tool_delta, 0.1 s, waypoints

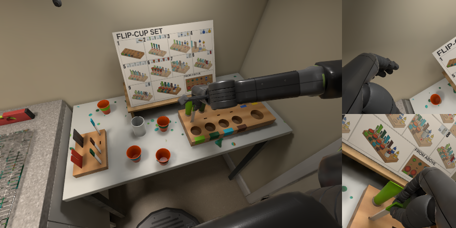R 99 471 427, -3 99 11, -18 -12 98, 0, tips 15 40 124, 17 54 125, 6 45 63, -10 43 56, -22 42 51. L -261 105 456, 0 100 0, 29 0 -96, 96, tips 15 12 123, 21 -106 124, 4 -106 125, -13 -107 122, -28 -104 102. Base. Head -17 50. Camera 618, 0 77 64, 100 0 0

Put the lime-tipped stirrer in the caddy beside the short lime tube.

R500499510500500502501t501511496i502489496m500500500r500500500l501500501 L500500500 B500500500 E500500
